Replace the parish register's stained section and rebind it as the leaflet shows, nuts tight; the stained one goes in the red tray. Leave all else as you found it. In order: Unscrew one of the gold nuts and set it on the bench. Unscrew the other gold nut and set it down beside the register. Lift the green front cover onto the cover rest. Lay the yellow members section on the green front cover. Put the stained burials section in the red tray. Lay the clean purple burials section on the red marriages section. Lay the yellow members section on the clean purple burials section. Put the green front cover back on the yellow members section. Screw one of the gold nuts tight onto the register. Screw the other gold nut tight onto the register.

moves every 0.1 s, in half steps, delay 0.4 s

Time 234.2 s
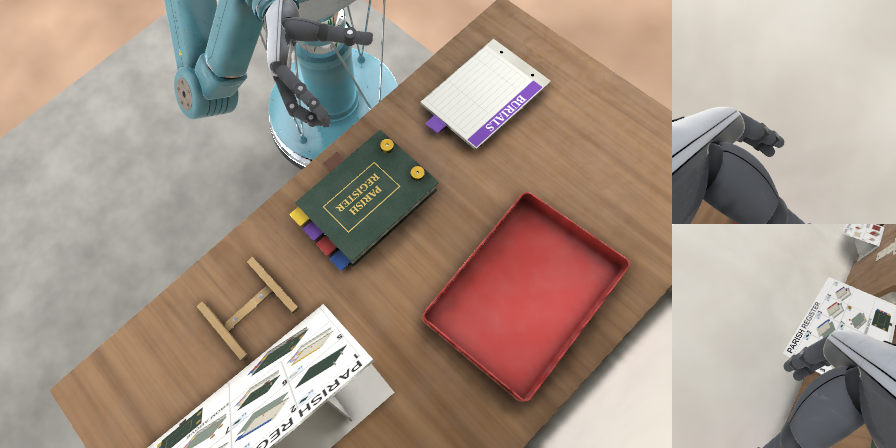C570 R486634348587508451450513414096t515488623i521606624m504606625e419689385 L546637384473510404406518529096t515512623i521394624m504394625e559696474

hold
B500497500
B502491501
B503482502
B505472504
B506463505
B508456505
B509450506
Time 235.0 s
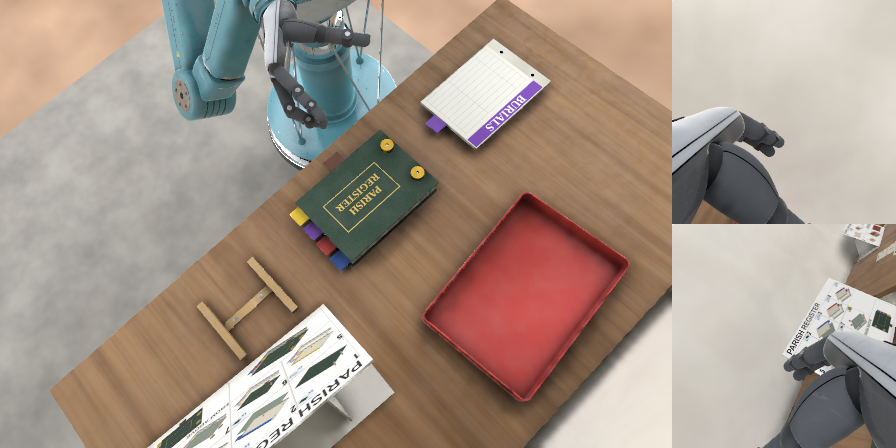C570 R485634347587508451450513414096t515488623i521606624m504606625e418689384 L544637383473510404406518529096t515512623i521394624m504394625e558696473

B510444507
B510439507
B511436507
B512434508
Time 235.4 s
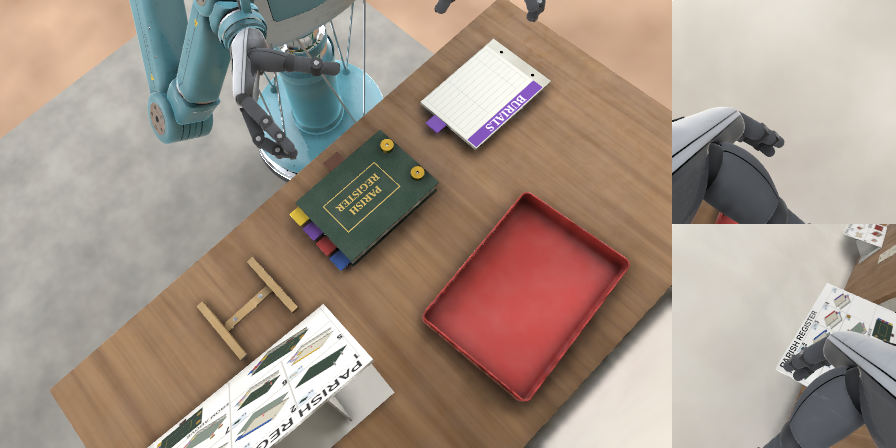C570 R474634335587508452451513414096t515488623i521606624m504606625e408689373 L533637373474510404405518527096t515512623i521394624m504394625e547696464

B512434509
B512434508
B511436508
B511439507
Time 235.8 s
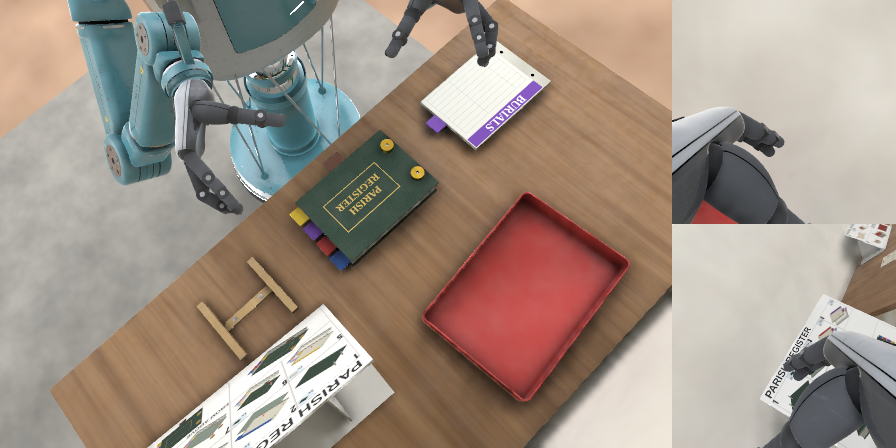C570 R457634317588508454453513412096t515488623i521606624m504606625e391689354 L515637356476510403405518525096t515512623i521394624m504394625e528696448

B510443507
B509449506
B508455506
B506462505
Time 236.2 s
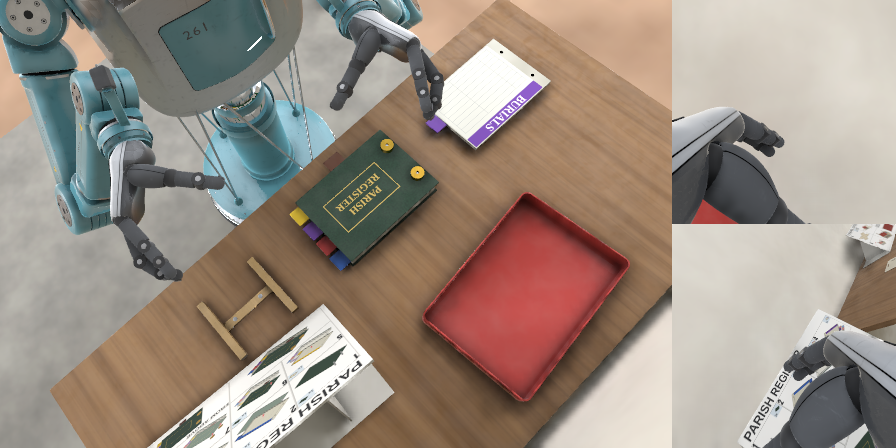C570 R439634297590508456456513411096t515488623i521606624m504606625e373689332 L496637337479510403404518523096t515512623i521394624m504394625e507696429

B505470503
B504479502
B502489502
hold
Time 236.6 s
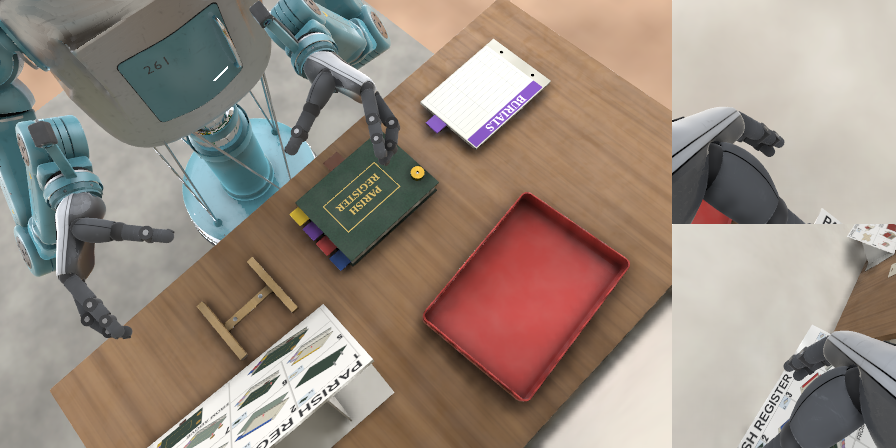C570 R427634281590508458457513410096t515488623i521606624m504606625e358689315 L483637323481510402404518521096t515512623i521394624m504394625e490696414

hold
hold
hold
hold
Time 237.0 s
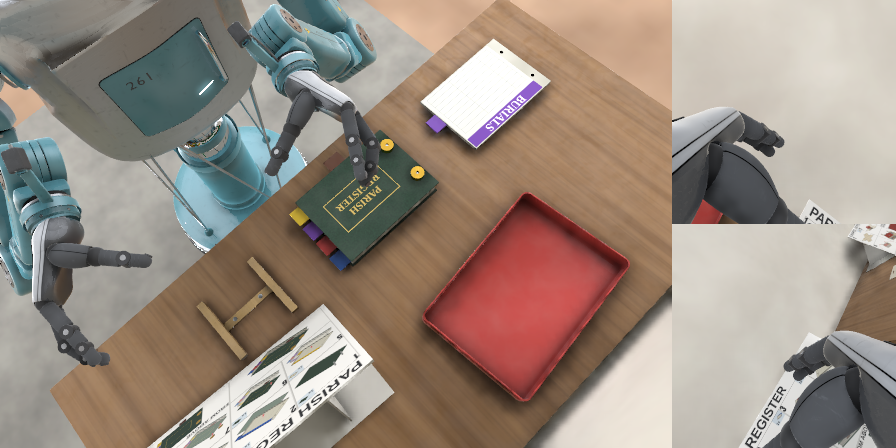C570 R422634276591508459458513410096t515488623i521606624m504606625e352689307 L478637317482510402404518520096t515512623i521394624m504394625e484696408

hold
hold
hold
Li501500500m501500500
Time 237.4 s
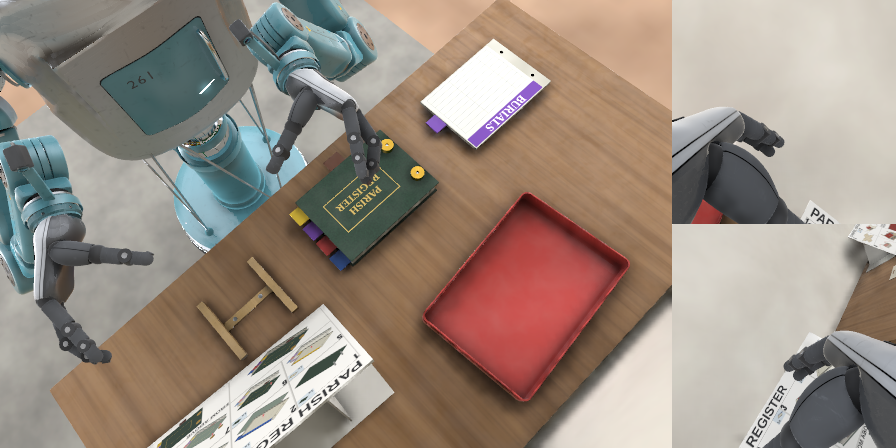C570 R422634276591508459458513410096t515488623i521606624m504606625e352689307 L478637318481510402404518520096t515512623i521394624m504394625e484696408

Li502500500
Lm502500500
hold
hold
Li501500500
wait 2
Ri499500500m500496500
Ri497500500m500476497
Ri496500500m501449480
Ri495500500m502445456
Rm502465456
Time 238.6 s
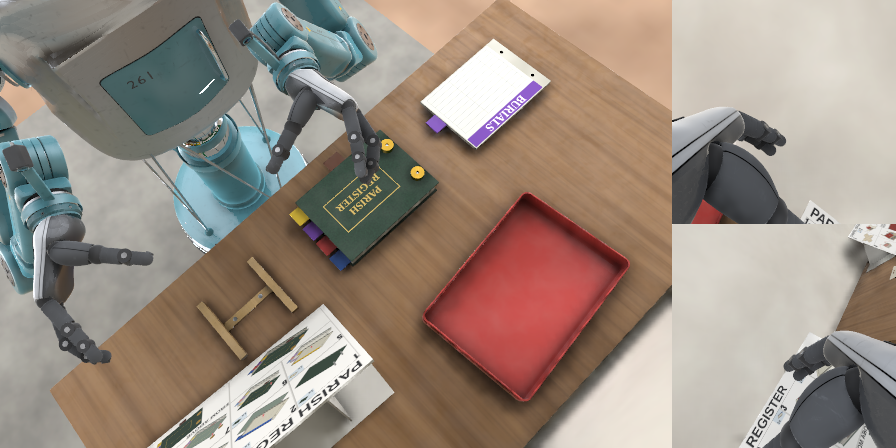C570 R422634276591508459458513410096t515488623i521606624m504606625e352689307 L478637318481510402404518520096t515512623i524395624m506394625e484696408

Rm501487473
hold
Rm500499495
hold
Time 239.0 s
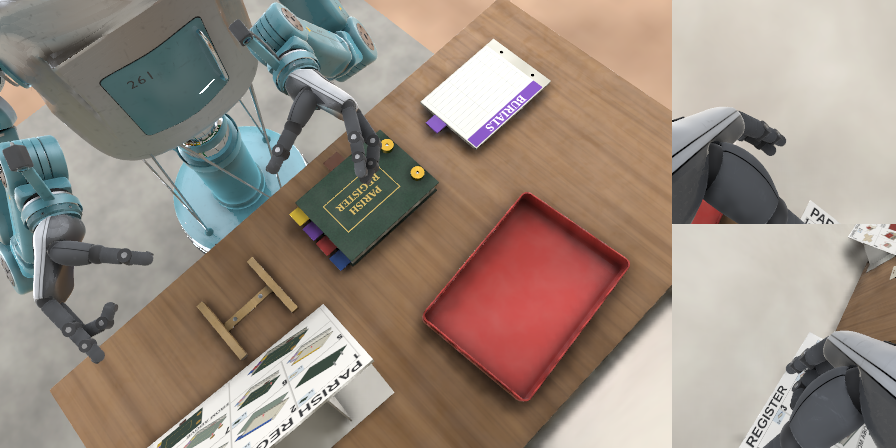C570 R422634276591508459458513410074t515488623i516605624m505549594e352689307 L478637318481510402404518520096t515512623i524395624m506394625e484696408

hold
hold
hold
hold
